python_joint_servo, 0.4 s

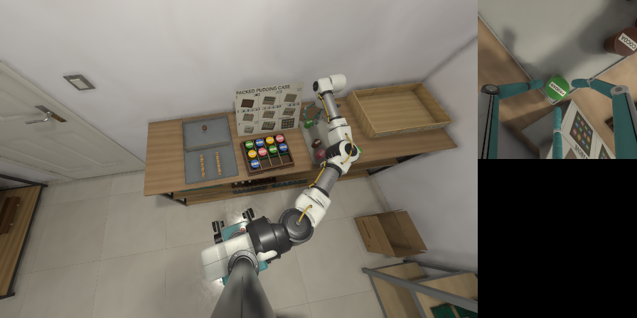R joints 83 64 -68 57 79 -97 -114, 577 -691 85, 0 0 -100, -25 97 0, 59, tips 0 -36 199, 31 18 199, -31 18 199. Torso joints 299. Base. Camera 100 -31 980, 37 -12 -92, -32 -95 -1
arm.servo_j([1.457, 1.112, -1.185, 0.988, 1.375, -1.696, -1.981])
arm.gripper.move(0.059)
arm.move_thumb(0.000, -0.036, 0.199)
arm.move_index(0.031, 0.018, 0.199)
arm.move_middle(-0.031, 0.018, 0.199)
torso.move(0.299)
base.move(0.000, 0.000, 0.000)

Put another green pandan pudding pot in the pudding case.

arm.servo_j([1.427, 1.117, -1.226, 0.996, 1.405, -1.634, -1.971])
arm.move_thumb(0.000, -0.035, 0.199)
